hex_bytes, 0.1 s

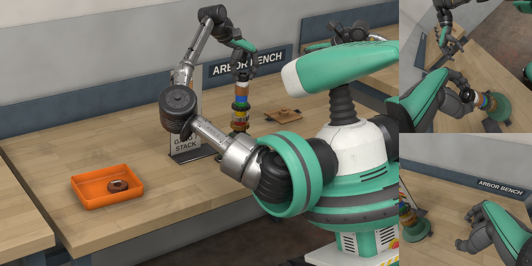R 342 734 1778, -41 87 -27, -55 0 84, 32, tips 15 14 124, 15 79 125, 7 43 74, -10 40 66, -22 39 60. L 142 688 1660, -1 100 2, -87 0 -49, 31, tips 17 -24 124, 24 -69 125, 6 -70 125, -10 -43 56, -22 -42 51. Base. Camera 957, 1 47 88, 100 -2 0

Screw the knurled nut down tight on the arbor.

800800800800800800A978008008008008008008008008008008008008008008007FE8058008057FEA7ED587F481480B8008008008027E780A800800800800800800800800800
